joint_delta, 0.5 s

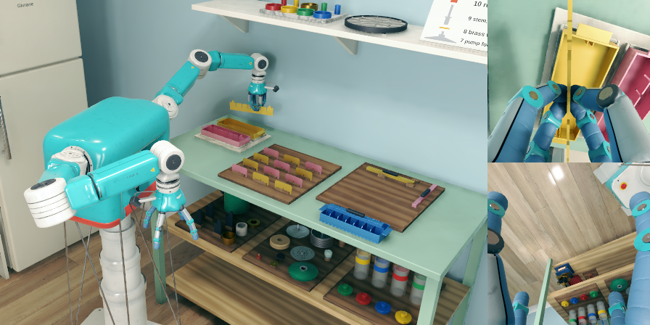R joints 86 82 -61 117 109 -98 -34, 391 -314 206, 0 0 -100, 0 100 0, 126, tips 0 -73 123, 72 0 123, 0 72 123, -72 0 123. L joints 45 112 -71 55 -57 82 -93, 235 802 138, -1 0 -100, 68 -73 -1, 1, tips 0 7 122, 7 0 122, 0 -7 122, -7 0 122. Torso joints 398. Base. Camera 989 -1382 1006, -31 84 -44, 93 36 2

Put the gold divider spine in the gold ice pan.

R500500500499500500500500m500500500r500500500 L439559376608629354294499t500483489i473498478m500527478r528499477 B500500500
